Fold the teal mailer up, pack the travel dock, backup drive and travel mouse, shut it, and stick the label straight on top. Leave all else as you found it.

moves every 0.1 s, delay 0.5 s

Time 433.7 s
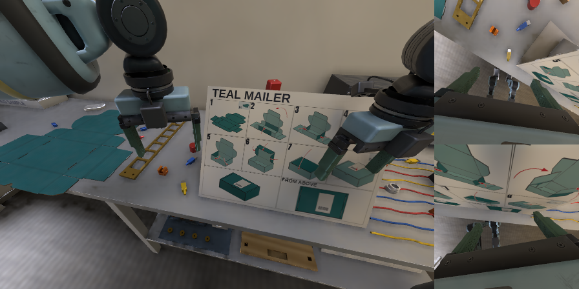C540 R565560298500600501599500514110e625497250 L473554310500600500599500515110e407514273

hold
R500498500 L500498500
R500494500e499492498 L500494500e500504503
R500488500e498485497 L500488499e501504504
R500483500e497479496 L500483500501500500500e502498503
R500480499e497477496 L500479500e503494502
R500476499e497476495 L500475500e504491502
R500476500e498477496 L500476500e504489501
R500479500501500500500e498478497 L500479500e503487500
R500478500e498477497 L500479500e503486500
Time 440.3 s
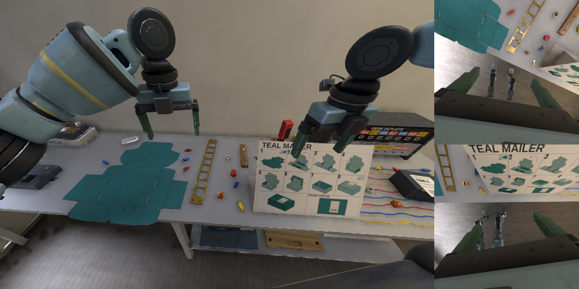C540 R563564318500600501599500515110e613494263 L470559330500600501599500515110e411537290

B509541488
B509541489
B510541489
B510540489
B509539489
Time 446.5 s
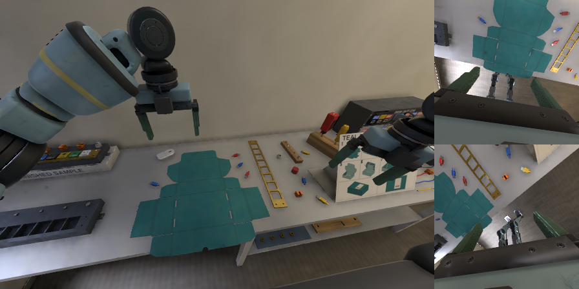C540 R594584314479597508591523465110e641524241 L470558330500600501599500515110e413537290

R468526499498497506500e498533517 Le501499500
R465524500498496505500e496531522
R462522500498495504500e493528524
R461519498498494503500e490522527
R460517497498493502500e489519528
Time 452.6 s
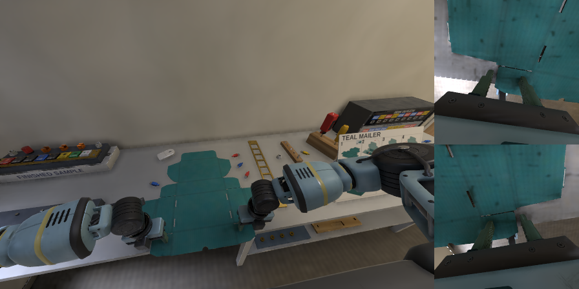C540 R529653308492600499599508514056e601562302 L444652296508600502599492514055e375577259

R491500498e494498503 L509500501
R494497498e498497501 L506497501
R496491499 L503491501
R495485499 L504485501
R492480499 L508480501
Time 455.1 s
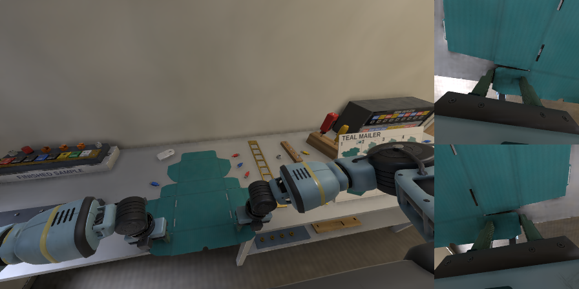C540 R527653307492600499599508514056e600562302 L446652296507600501599493514056e377578260

R491485498e493490505 L510485501
R506496501 L494496499
R521510503 L478510497
R521526503 L479526497e490503484
R512537502 L488537498e498510491
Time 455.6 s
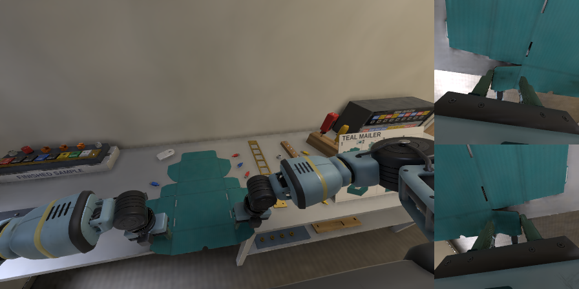C540 R524644306491600499599509514056e599558303 L450644296508600501599491514056e377575262

R505528501 L495528499
hold
hold
hold
R494503499 L506503501
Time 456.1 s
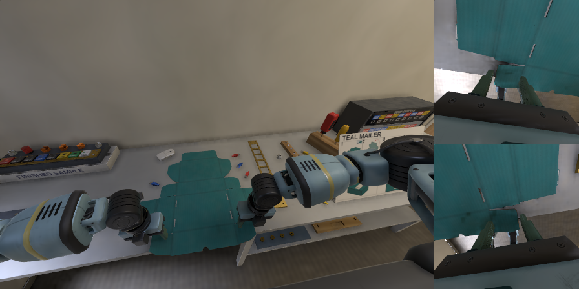C540 R529649307491600499599509514056e602560301 L444648296509600501599491514056e374577258

R490502498 L512502502
R489500498 L512500502
R494497499 L507497501
R496492499 L504491501
R496486499 L504486501
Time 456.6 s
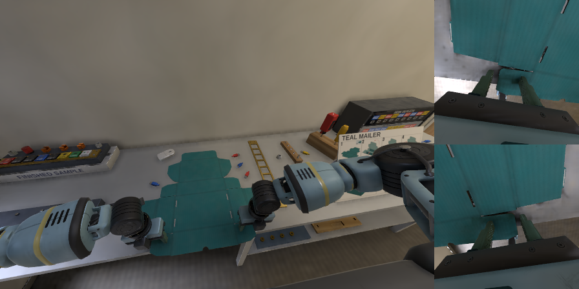C540 R530653307492600499599508514056e601562302 L444652296508600501599492514056e375578259

R493481499 L507481501
R490478499 L510479501
R488480498e492488505 L512480502
R491485499 L509485502
R507496501 L494496499
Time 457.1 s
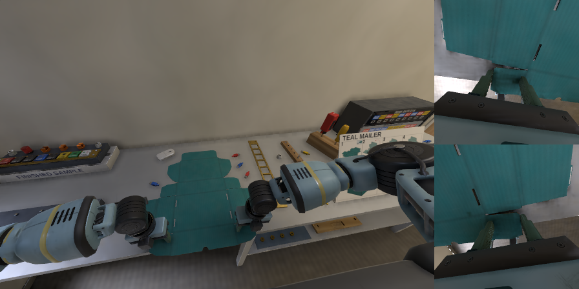C540 R527650306492600499599508514056e600561302 L447650296508600501599492514056e376577260

R522509503 L478509497
R522526503 L478526496e489503484
R512537502 L488537498
R505528501 L495527499500501500500
L499510500
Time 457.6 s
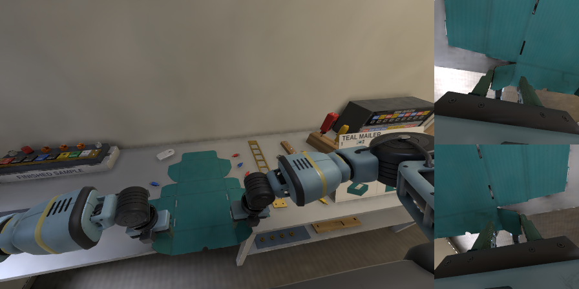C540 R523641306491600499599509514056e599556303 L452641297509600501599491514056e377575262

R500503501
hold
R499503500 L501503500
R494501499499500501500 L506501501500500498500
R489497498499500503500 L511497502500500496500
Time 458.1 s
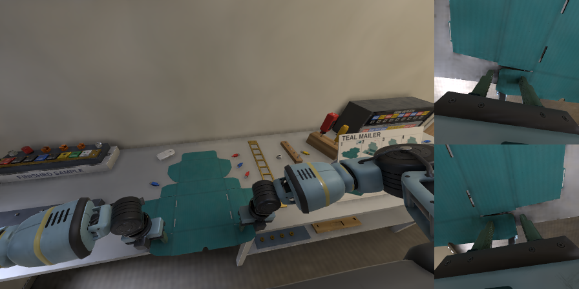C540 R530653307491600499599509514056e603562301 L444653296508600501599491514056e375578258

R487488497499500508500 L512488502501500493500
R491478499499501511500e515490493 L508478501502500490500
R489472498498500514500e518488491 L512472501502500486500
R482472496497500515500 L518472502502500485500
R473478496498500513500 L527478505502500486500
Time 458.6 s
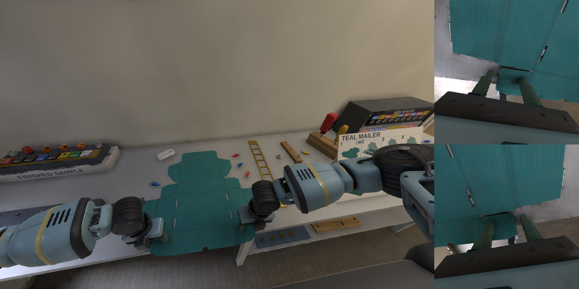C540 R529653307491600498599509514056e602563301 L445652296509600501599491514056e375578258

R466488495498500510500 L534487506501500489500
R464499495 L536498505e516508518
R465506495500500502500 L534506505500500498500e521510522
R470514495 L531514504
R475520496e474514509 L526520503
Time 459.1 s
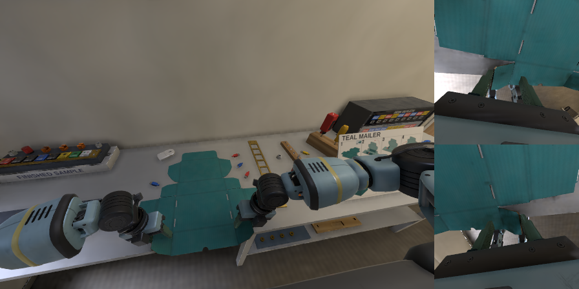C540 R521640306469595496594531512056e608559298 L453640297530595504594470513056e372575255

R482521498e479513506 L519522502
R488521498e486513503 L512522501
R494515499e493509500 L505515501
R498504500 L501503501
R500487500499500499500 L499487500500500501500
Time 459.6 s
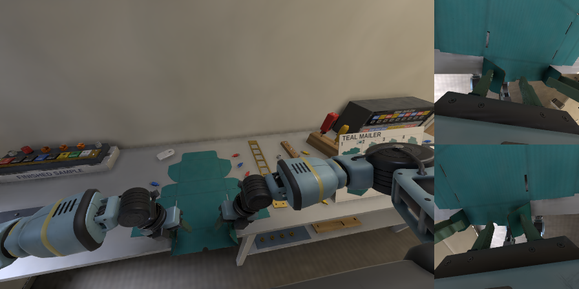C540 R503642303463593495592537512056e594565304 L471642299537593505592463513056e382582264

R503470503500500498500 L496470502500500503500
R508462516501500496500 L488463512500500504500
R512470528501500495500 L480471523499500505500
R515488541501500494500e501482502 L473489534499500506500
R518503549500500494500e498491502 L468504541499500506500
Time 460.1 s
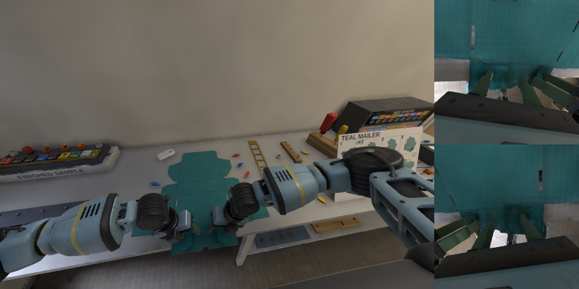C540 R499648303464593495593536512056e590567306 L474648300536593505592464513056e385584266

R519509552500500494500e496498502 L467511544499500506500
R520510552501500494500e493502503 L467511544499500506500
R520510551502500494500e490503503 L467510544499501506500
R519511551501500494500e486505504 L467511543500500506500
R519512551501500494500e482507505 L466512543500500507500
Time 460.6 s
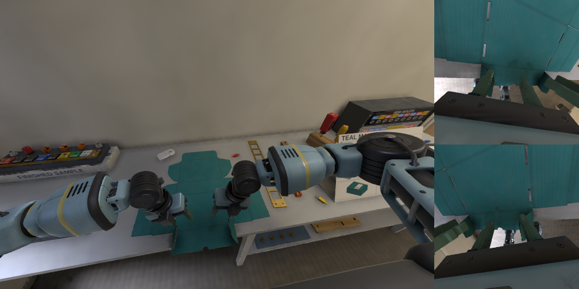C540 R505635317473596497595527512056e592557307 L465635311527596504595472513056e384575270

R519516548501500494500e479510505 L467516541499500507500
R516521538502500495500 L474521533500500506500
R513528524502500495500 L482528521500500505500
R507525511501500497500 L491525509
R501516503 L498515503
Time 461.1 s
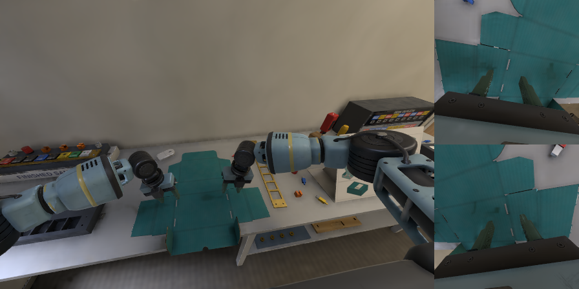C540 R516641344483599497598517513056e585559309 L447641335517599502598483514056e391573275

R494506500 L505507501
R490503498 L510505501
R490501498 L511503501
R494497499 L510500500
R496492499 L507494500e498495501
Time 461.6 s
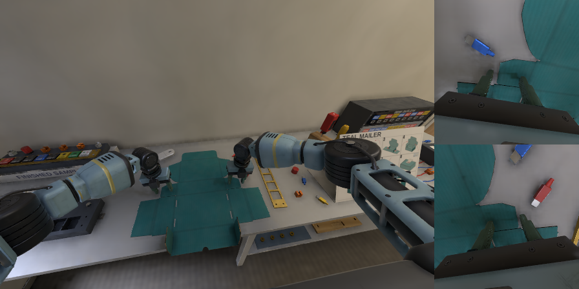C540 R523652358491600498599509513056e577566309 L437651347509600501599491513056e399577279

R496486500 L507487500
R492480498 L510480500
R488478497 L513478501
R484479497e495486503 L516479502
R486485497 L515485501
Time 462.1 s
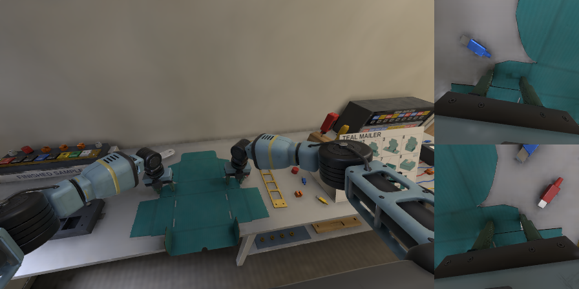C540 R521652358492600499599508513057e576565309 L439651347507600501599493514057e401576280

R501497499 L500497499
R517512502 L484512497
R520528503 L481528497
R512536502 L489536498
R505526500 L497527498
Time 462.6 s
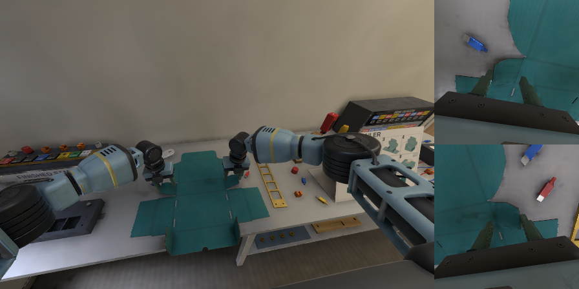C540 R517641358492600499599508513057e575559311 L442641348507600501599493514057e400571282

R501509501 L499509500
hold
hold
R494501498499500501500 L505503500500500499500e500498501
R489498497499500503500 L511498500500500497500
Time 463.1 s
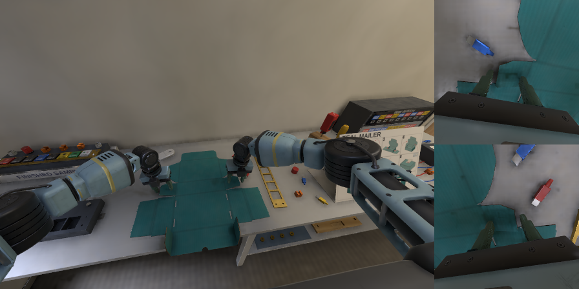C540 R523652358491600498599509513056e577566309 L437651347509600501599491513056e399577280

R487489497499499507500 L513488500501500492500
R491478498499500511500e515491499 L510477500502500489500
R487470497498500514500 L513470501502500486500
R481471496497500515500 L519471502502500485500
R473479496497500513500 L527479504502500487500
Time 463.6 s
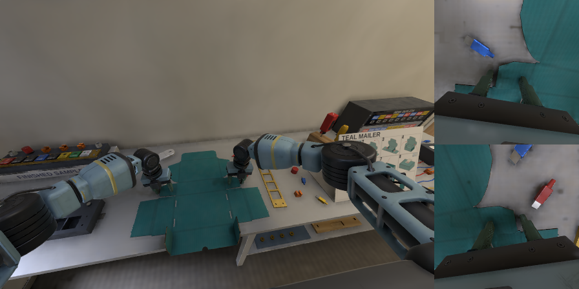C540 R522652358491600499599509513056e577566309 L438652347508600501599492514057e400576280

R466488495498500510500 L534488505501500490500
R464499494499500506500 L536499505500500494500
R466507495e477505504 L534506505
R470514496e474506503 L531514504
R474519496 L526520504
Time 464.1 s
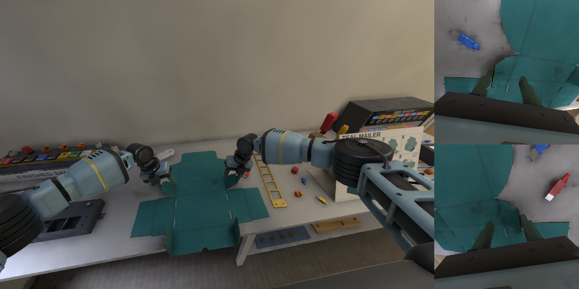C540 R514640357470595496594531512056e583564308 L446639348530595505594470513056e395575278

R482522497 L518523503
R488522498 L512522501
R495514500 L506514500
R498504500 L502504500e501499501
R500488500500499499500 L500488500499500500500e494490502
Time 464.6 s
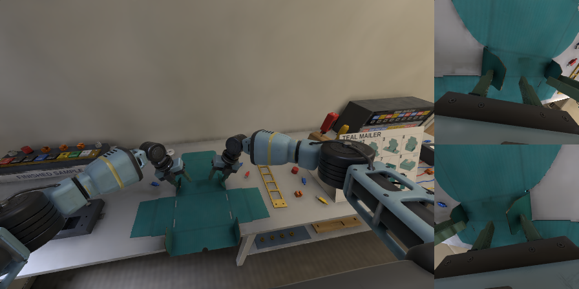C540 R496642354463593495592538512056e571568310 L464641350537593505592463513056e406579282

R504470499501499497500 L497470497499500502500
R512460490501500496500 L491461485500500504500
R521466477501500495500e530469501 L486468469500500505500
R531483468501500494500 L479484459499500506500
R539497466500500494500 L473498457499500506500
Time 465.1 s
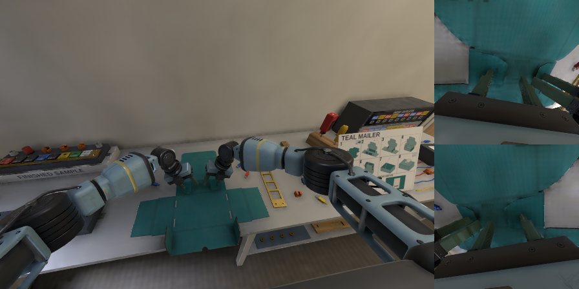C540 R493648354464593495592536512056e567570310 L468647351536593505592464513056e409579284

R547509472500500494500 L464509461498500506500
R552511483501500494500 L456511469498501506500e466496475
R554513491500500494500e535495487 L451513476498501506500e470495475
R555514495500500494500 L450514479499500506500e473496474
R554515497501500494500 L450515481499500506500e476497474
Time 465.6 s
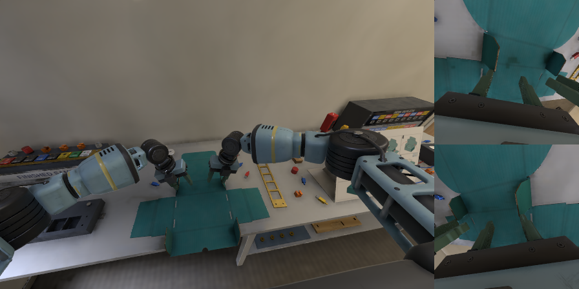C540 R503634344472596497595528513056e584557309 L460633338527596505595472513056e392573277

R552520495500500493500 L452517482499500506500e479498476
R541525496500500494500 L461523487499500506500
R528529498500500495500 L473527492499500505500
R514525500 L486524496
R503516500 L496515500
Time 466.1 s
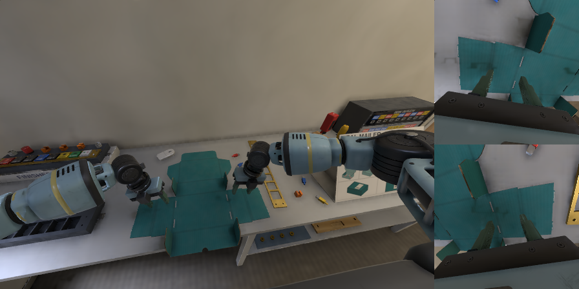C540 R531640336483599498598517513056e603555301 L436640323516599503598483513056e376571263

R494506499 L506507501
R490502498 L510501501
R490500498 L509499501
R493497499 L504496501
R495491499 L503490501
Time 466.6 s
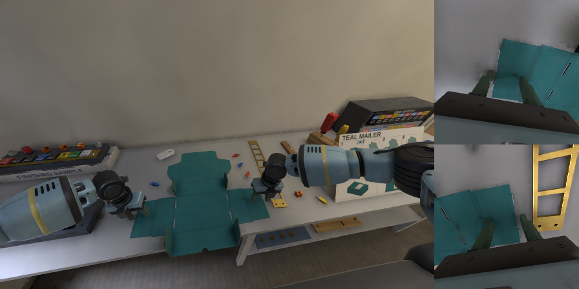C540 R547652334491600498599509513056e608559298 L420651317509600501599491514056e372573257

R494485499 L505485501
R491480499 L509480502
R487478498e497487503 L513478502
R483478498 L516479503
R485484498 L514484502
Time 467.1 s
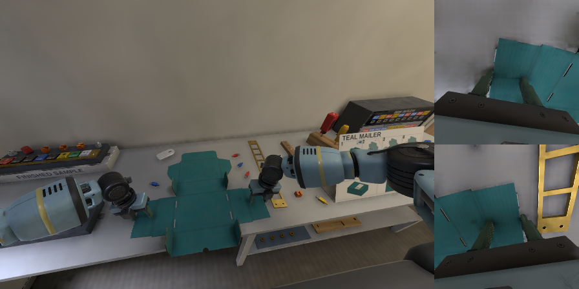C540 R545652334492600498599508513057e606559299 L423651317508600501599492514057e373573258

R500497500 L499497500
R516510502 L483510498
R518527503 L481527497e495506491
R511537502 L488537498
R505528500 L495527499
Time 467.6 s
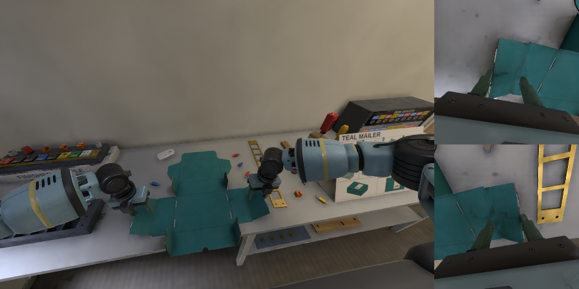C540 R541642334493600499599507513058e605554300 L427641319507600501599493514058e374570261

L498509500
hold
hold
R494501499500500501500 L504500502500500499500
R488497498500501503500 L508498503500501498500
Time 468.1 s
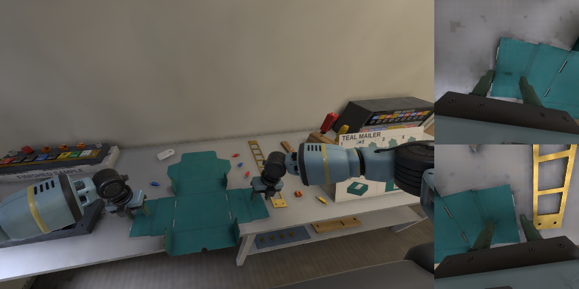C540 R547652334491600498599509513056e607560298 L421652317509600501599491514056e373573257

R486488498499500506500 L509489503501501495500
R491478499499500507500e507490497 L507478502501500493500
R486471498499500508500 L514471502501500492500
R479472496498500509500 L521471503501500491500
R472478496 L528478504
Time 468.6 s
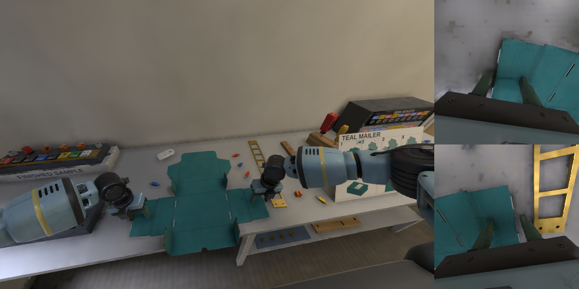C540 R546652334491600499599509513056e607560299 L421652318509600501599491514056e373573258

R468485495499499504500 L533485504500500496500
R465487495500500504500 L534488505501500496500e511498515
R464487495500500505500 L536487505501500495500
R459485494499500506500e481496511 L540485505501500494500
R456485493499500507500 L544485505501500493500
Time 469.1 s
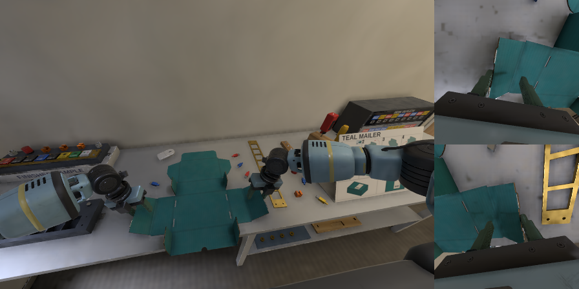C540 R539641333479598497597521512057e609556298 L428640319521598503597479513057e372570258

R457487493499500506500 L543487506501500494500
R461491494499500505500 L540491505501500495500
R465498494 L536498505500500496500
R471501496500499502500e477501508 L530501504e517502515
R484491497501495501500 L516493502
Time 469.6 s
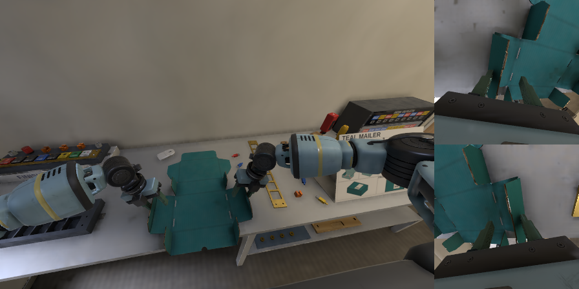C540 R519633331472596496595528512056e599554304 L447633322528596504595472513056e378571266

R496477500503491499500 L503481500
R503474500504487499500 L498474499
R504478498505484499500 L499474498500500500500
R506483495505483498500 L504482499499498502500
R507485492505483498500 L509490500498495504500
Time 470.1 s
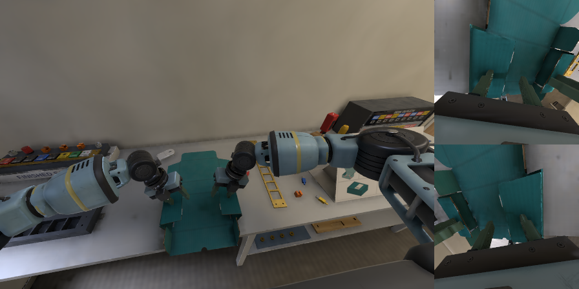C540 R501630328466594495593534513056e589554308 L466629324534594504593466513056e387571273

R509490487505483498500 L512500499497493505500
R510494485505483498528e507491497 L512507500497493505500
R511499483504483498500 L510511500497493505500
R510502483504483498500 L508512500497492505540
R510505483504482497500 L507514499497492506540
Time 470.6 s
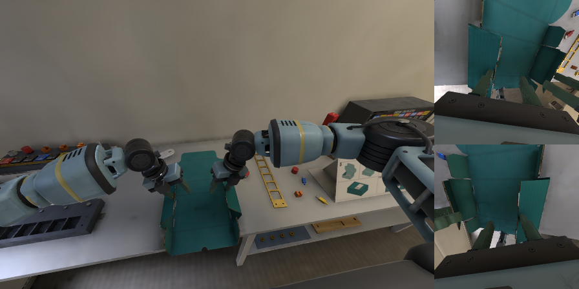C540 R502618326471595495587529540056e591548307 L467618323532595504593468515056e388566276

R510504483504482498500 L507513500498492506540
R510504483504483498500 L506513499498493505533
R510505483503483498500 L505515499498493505500
R510506484503483498500e503497499 L504515499498492506500
R510507484503482498500 L503515499498492506500e512502506
